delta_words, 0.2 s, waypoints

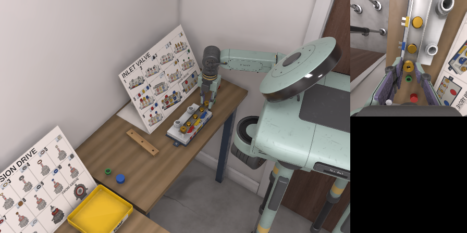R 161 1322 1268, 1 100 0, -91 0 42, 27. Base. Camera 2178, 1 75 66, 100 -2 0

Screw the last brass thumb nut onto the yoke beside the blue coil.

R left 1 up 6 ccw 1 tipleft 1 open 3 B500500500
